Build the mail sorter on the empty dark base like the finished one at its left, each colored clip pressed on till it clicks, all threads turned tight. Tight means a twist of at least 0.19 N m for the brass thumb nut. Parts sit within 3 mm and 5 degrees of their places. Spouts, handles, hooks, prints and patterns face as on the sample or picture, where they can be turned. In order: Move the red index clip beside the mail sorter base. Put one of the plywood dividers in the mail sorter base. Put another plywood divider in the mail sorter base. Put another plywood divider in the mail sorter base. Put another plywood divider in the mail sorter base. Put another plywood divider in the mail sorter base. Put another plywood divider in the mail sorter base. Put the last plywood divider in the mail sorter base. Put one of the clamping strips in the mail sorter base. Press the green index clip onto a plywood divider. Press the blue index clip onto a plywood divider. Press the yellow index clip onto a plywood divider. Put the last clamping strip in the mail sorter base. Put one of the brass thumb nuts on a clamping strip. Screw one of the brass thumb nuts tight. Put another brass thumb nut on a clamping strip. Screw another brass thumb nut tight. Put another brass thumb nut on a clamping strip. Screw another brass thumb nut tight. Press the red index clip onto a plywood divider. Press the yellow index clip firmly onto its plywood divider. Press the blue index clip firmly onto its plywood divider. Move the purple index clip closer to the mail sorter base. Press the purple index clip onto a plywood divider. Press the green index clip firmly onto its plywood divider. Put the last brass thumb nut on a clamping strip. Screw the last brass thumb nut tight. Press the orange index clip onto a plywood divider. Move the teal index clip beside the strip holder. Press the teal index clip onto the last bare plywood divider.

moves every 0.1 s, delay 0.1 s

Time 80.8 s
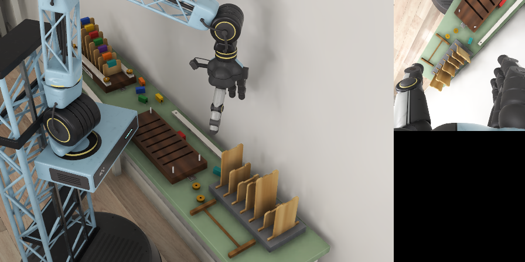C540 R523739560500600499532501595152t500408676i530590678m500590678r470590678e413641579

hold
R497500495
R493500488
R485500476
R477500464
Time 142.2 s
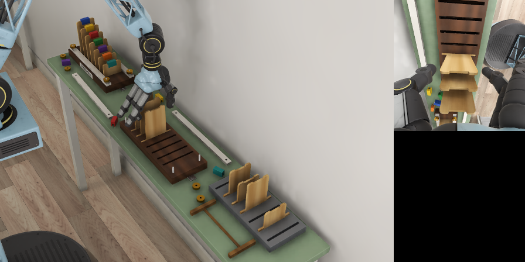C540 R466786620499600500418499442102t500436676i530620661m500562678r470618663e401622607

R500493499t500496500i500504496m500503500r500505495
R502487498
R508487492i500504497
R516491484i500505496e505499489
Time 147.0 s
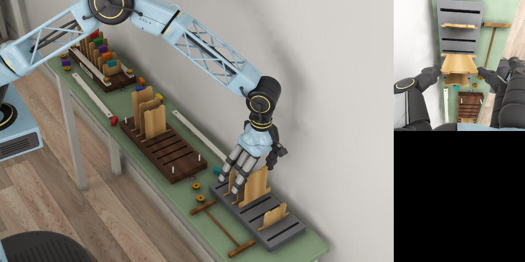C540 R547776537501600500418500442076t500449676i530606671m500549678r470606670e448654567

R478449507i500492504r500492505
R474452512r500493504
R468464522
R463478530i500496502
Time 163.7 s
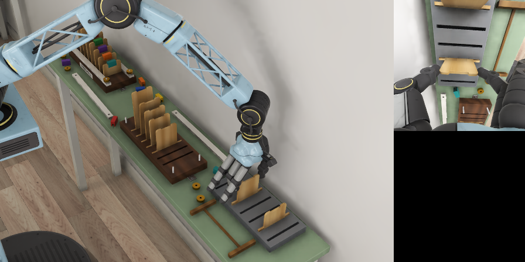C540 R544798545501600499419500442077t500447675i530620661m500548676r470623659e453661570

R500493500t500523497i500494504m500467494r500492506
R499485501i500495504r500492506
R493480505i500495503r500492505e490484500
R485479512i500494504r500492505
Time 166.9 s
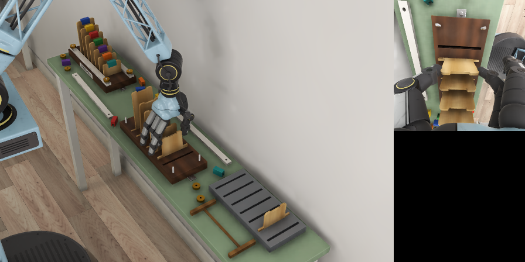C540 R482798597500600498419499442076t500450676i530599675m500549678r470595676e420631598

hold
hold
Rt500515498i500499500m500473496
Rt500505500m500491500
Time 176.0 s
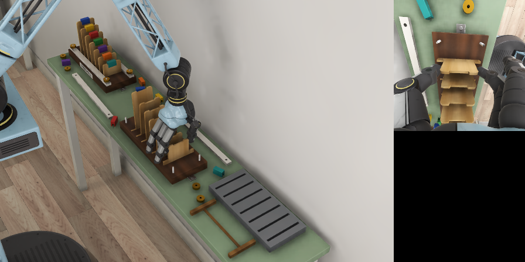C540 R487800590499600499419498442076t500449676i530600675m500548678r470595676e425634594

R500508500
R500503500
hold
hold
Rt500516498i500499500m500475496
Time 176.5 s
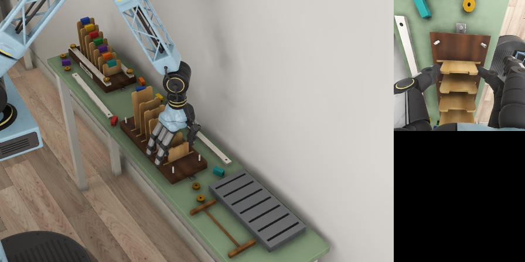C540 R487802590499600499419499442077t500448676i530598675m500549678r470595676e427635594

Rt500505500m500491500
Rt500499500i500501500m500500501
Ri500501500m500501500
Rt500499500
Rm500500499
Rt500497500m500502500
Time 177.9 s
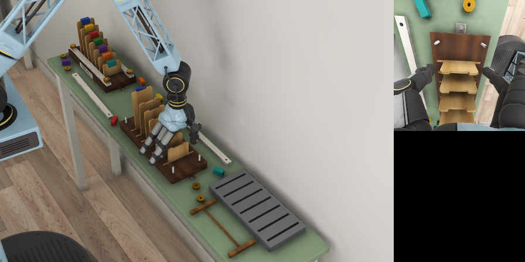C540 R487801590499600499419499442106t500434676i530623658m500564678r470623659e426635594

R494482506i500502498r500502498e485488501
R490481510i500505496e482486504
R487481514t500499500r500502498e480486506
R486481515t500503500i500503497m500498500e479486506
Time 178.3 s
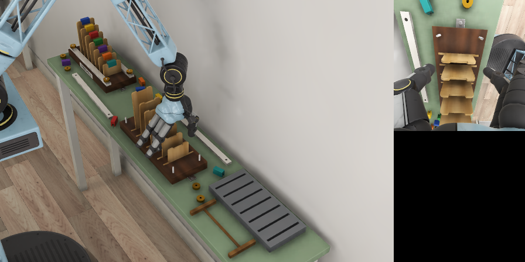C540 R485795593499600499419499442108t500434676i530623658m500565678r470622659e421631594

R486481515t500506500m500495500e479487505
R486482515t500510500m500491500e479487504
R486481516t500510500m500489500e479487504
R485482516t500508500m500488500e479488504
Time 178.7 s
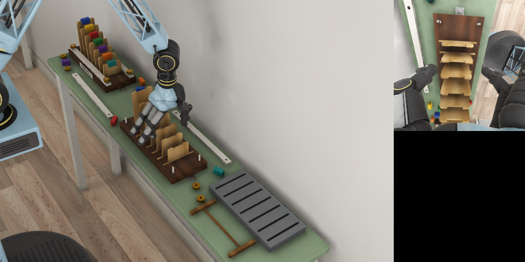C540 R478786600499600499419499442092t500441676i530625657m500557678r470622659e410624596

R486481515t500506500m500488499e478488502
R486482515t500505500m500488493e479489501
R486481515t500506500m500489488e479489501
R486481515t500507497m500489484e479489500
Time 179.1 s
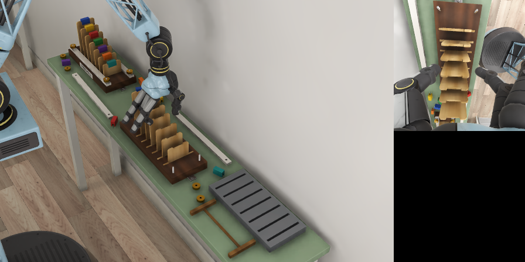C540 R472779606499600499419499442070t500447676i530625656m500541672r470622659e401619597

R486481516t500509492m500490488e479490499
R486482516t500511487m500490494e479490499
R484482517t500511484m500496498e479490499
R482483518t500511488m500497499e478490498
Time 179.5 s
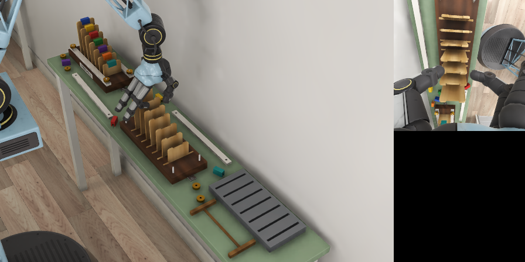C540 R466771613499600499419499442046t500460665i530625656m500530661r470622659e392615597

R476489522500501500500t500508493m500497500e479492500
R470497527t500506498m500497500e480494502
R463502533500501500500t500505500e481495505
R461505534501501500500t500496504i500498502m500495498r500502498
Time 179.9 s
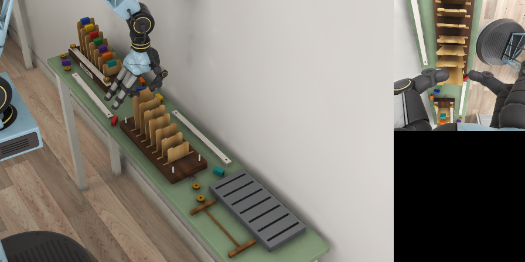C540 R454769624500600499418499443035t500469657i530625656m500527660r470622659e384612597

R466505529501501500500t500494502i500500501m500499500r500503497
R473506523501501500500t500497500
R478505520t500503499r500503497e488500511
R477509520t500502499e487502518
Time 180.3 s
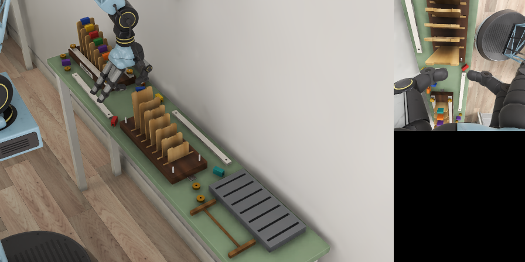C540 R442771634500600500417500444036t500466658i530624658m500526660r470621660e378611601

R474518525e489506528
R472529528500501499500t500504500e493512537
R472538529t500504500r500505496e494518546
R473541528e493522551
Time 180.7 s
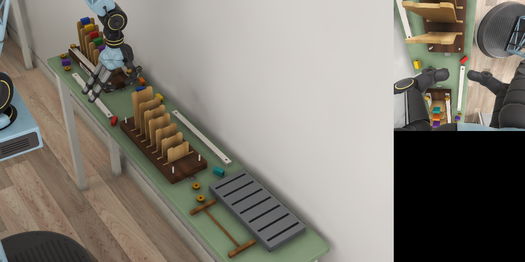C540 R431782645501600500417501445033t500469658i530623658m500526660r470621660e375616615

R475541527e491526553
R475541527r500501499e489528551
R475541527e487530550
R476539526e489530544
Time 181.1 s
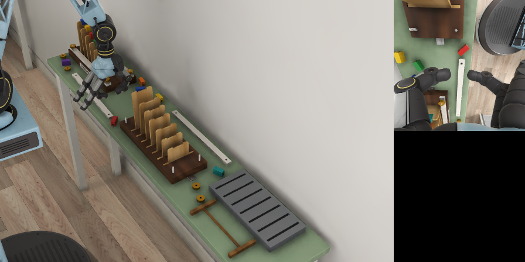C540 R422797655501600500416500445031t500471658i530623658m500526660r470625657e371624632

R479533522e495524532
R485526516e503518520
R492519509e509512511
R497513504e511508505
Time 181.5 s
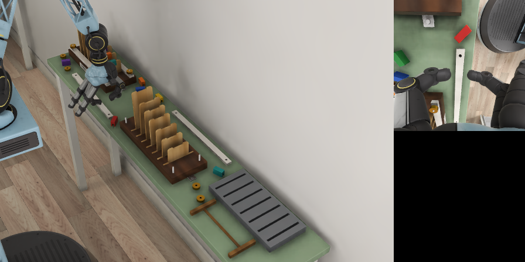C540 R414810664501600500417500445031t500471658i530623658m500526660r470625657e368635647

R499507500e508503501
Re504500499
hold
R501499500
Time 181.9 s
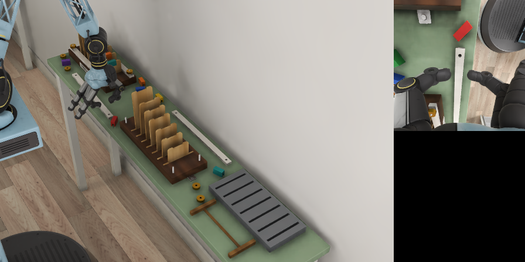C540 R414812664501600500417501445031t500471658i530623658m500526660r470625657e371637649

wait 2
R501499500
hold
R501500500
hold
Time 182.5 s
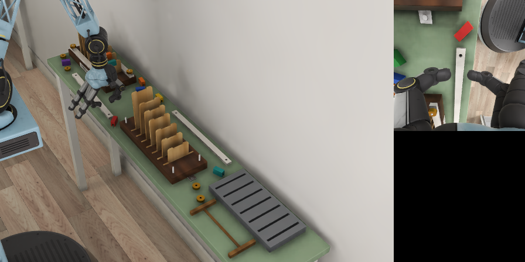C540 R414812664500600501417501445031t500471658i530623658m500526660r470625657e371637648

hold
R499506501
R497512501
R496519501
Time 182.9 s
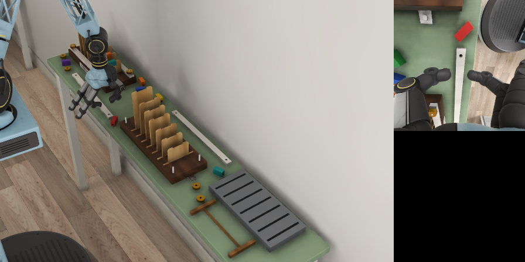C540 R414814664501600501417501445031t500471658i530623658m500526660r470625657e372638650

R496521501500500501500t500502500m500498500
R498519501t500505500m500495500
R500514500
R500507500t500504500m500495500
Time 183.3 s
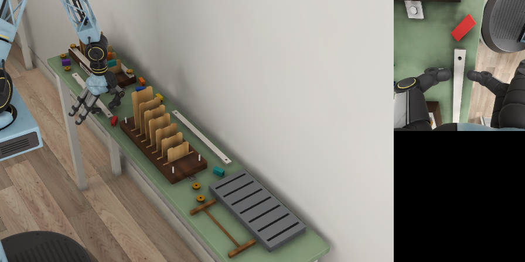C540 R413822665500600500417500445026t500473658i530623658m500523660r470625657e378643653

R500502500t500503500m500495500
Rt500503500m500495500
Rt500504499m500495500
Rt500502498i500501499m500495497r500499501
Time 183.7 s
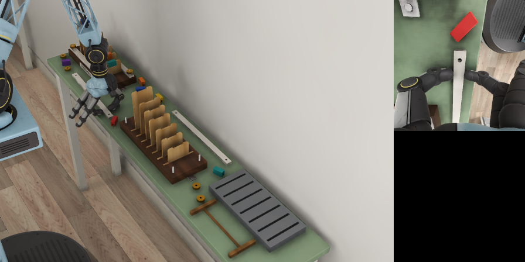C540 R413823665500600501417500445018t500477659i530623658m500518661r470625657e379644653

Rt500509494i500498502m500484490r500495504
Rt500516490i500494505m500474482r500493506
Rt500518489i500491507m500472482r500493506
R500499500t500519490i500491507m500471482r500492506
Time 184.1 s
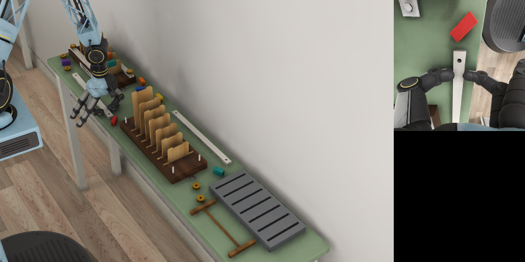C540 R413823665500600501417500445015t500478657i530619662m500517659r470620661e379644653

R500494500i500493505r500492506
R500488499i500497502r500492506
R500481498m500471481r500492505
R501477495i500501499r500492505
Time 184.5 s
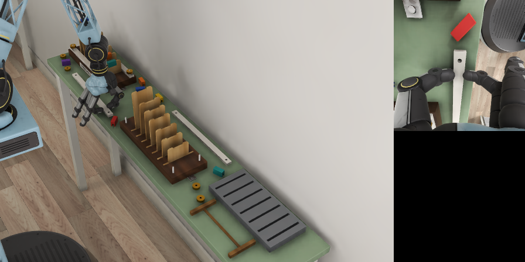C540 R413820665500600501417500445014t500479657i530607671m500517660r470611668e377642652

R501472488
R503468480r500493504
R504464473
R504461469
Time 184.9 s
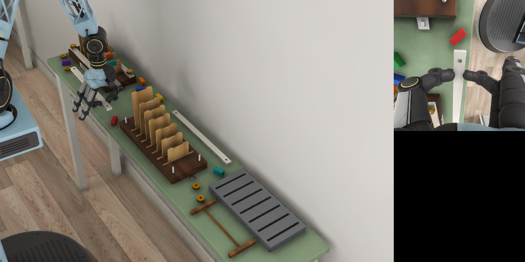C540 R414806657500600501417500445014t500479657i530603673m500517660r470602673e369631642

R504459467m500471480r500496502
R504459467
R506460466
R508461464
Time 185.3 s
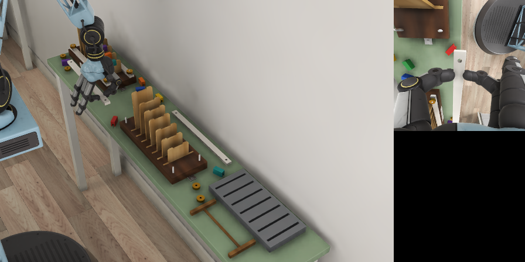C540 R416789644500600501417501445014t500479657i530603673m500517660r470598675e362619626

R515467460500500500500t500517490r500498501
R523475456
R530488455
R534497458499499501500
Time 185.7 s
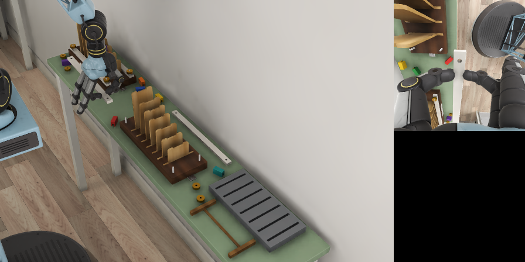C540 R422779629500600502417501444014t500479657i530603673m500517659r470597676e362612613

R536504461
R536506462500499500500
R534507462e531508500
R534506463501500500500e531509499
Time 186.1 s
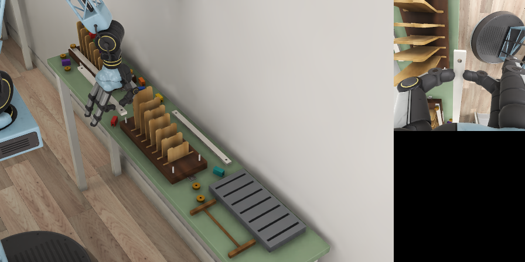C540 R438781611499600502418500443014t500479657i530603673m500517659r470597676e376614610

R534506464e533509498
R535506462e535510495
R535506461500499500500
R535507461
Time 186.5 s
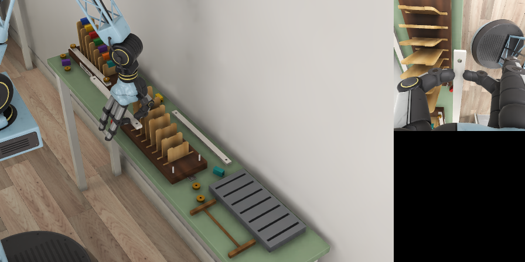C540 R452783595498600503418500443014t500479657i530603673m500517659r470597676e390618609

R536507462501500500500
R536507462501500500500
R533509465
R531513470
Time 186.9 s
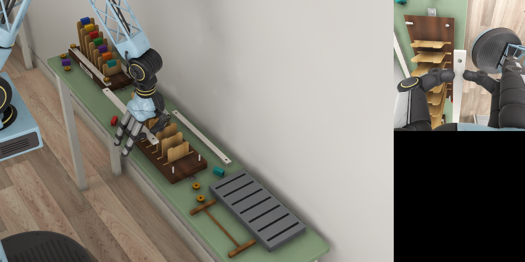C540 R467786580498600504418500442014t500479657i530603673m500517659r470597676e406624605

R527523482
R522533493
R516535502
R511531505
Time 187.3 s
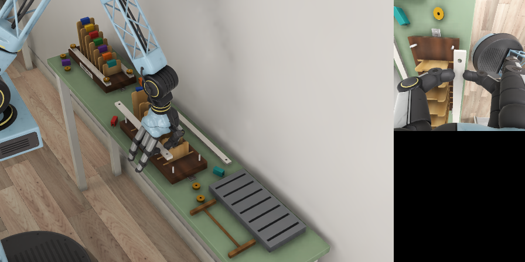C540 R476798576497600504418500442014t500479657i530603673m500517659r470597676e420634605

R506523505
R502517503
R501509501
R499503500501499500500
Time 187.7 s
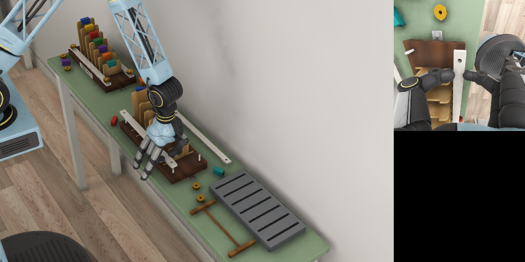C540 R478805577498600503418500442014t500479657i530603673m500517659r470597676e425638605

hold
hold
hold
hold
hold
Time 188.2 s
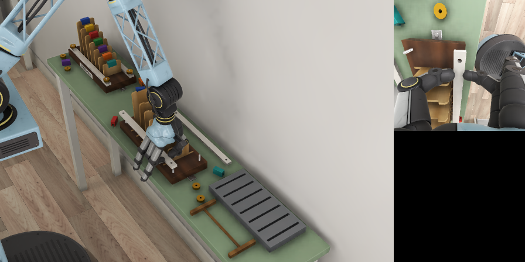C540 R478806577498600504419501442014t500479657i530603673m500517659r470597676e426638604

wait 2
R502503502499501500500
R504505503498501500500
R503504503
R501501501t500517491i500505497m500470479r500499500
hold
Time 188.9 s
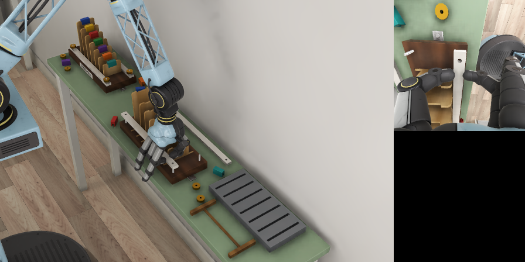C540 R479807578498600502418499442014t500479657i530603673m500517659r470597676e427640607

hold
R500503501
R500506500501500501500
R500508500502500501500
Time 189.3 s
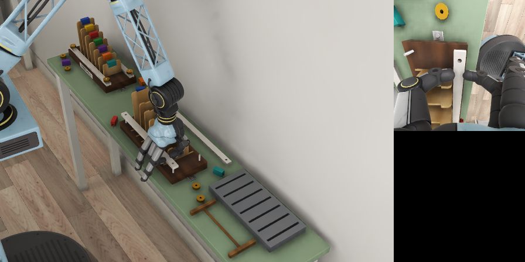C540 R479808578498600502418500442014t500479657i530608671m500517659r470595676e427641606

R501509500
R500511500
R500513501501499500500
R500512500
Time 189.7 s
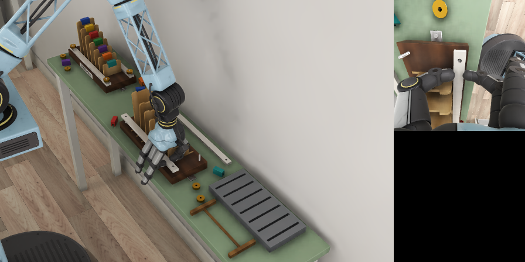C540 R479812578497600504418500442014t500479657i530608670m500517659r470595676e431644605

R500510499
R500506500
hold
hold
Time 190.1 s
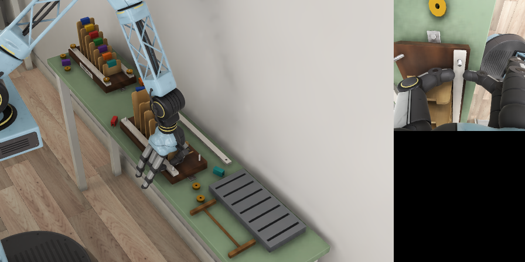C540 R479815578497600505419500442014t500479657i530608670m500517659r470595676e433645604

Rt500513493m500476485r500499500
Rt500505498m500491496
Rt500499500m500499500r500501500
Rm500501500r500501500
Rt500499500
Rt500499500
Rt500497500m500502500
Rt500495501i500505496m500506501r500509495
Rt500495501i500507495m500507501r500517490
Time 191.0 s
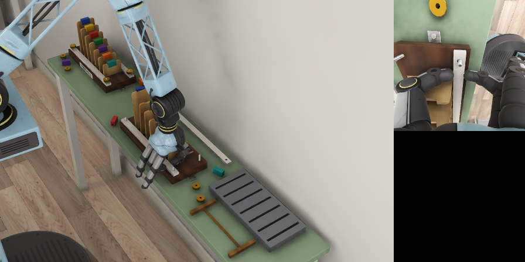C540 R479815578497600505419500442019t500476657i530608670m500519659r470596676e433645604

Rt500495501i500513490m500507501r500517490
R500500500t500495502i500513490m500506502r500516489
R500494500t500492502m500509502r500513490
R500487500t500488502i500505496m500513502r500511492
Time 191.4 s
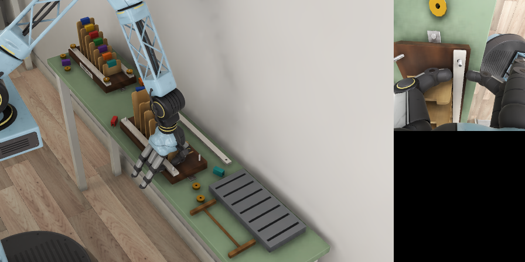C540 R479815578497600505419500442029t500472657i530619662m500525659r470615664e433645604

R500477500t500491501i500504496m500509500
R499469500t500497500m500503500
R500458500t500501499i500504497r500501499
R499452501i500503497m500498500
